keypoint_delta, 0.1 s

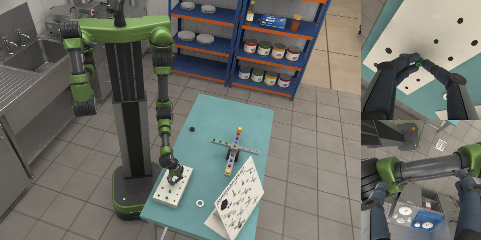R -470 792 1252, 0 100 0, 16 0 -99, 126, tips 0 -75 146, 12 74 147, -12 74 147. L 6 1531 1079, -9 99 -4, 93 10 34, 4, tips 0 11 144, 12 -10 146, -12 -10 146. Base. Camera 2451, 2 68 74, 100 -3 0

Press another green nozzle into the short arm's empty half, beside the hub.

R500500500500500500500500500 L545477523496499499505500502t500486493i500513495m500511495 B500500500
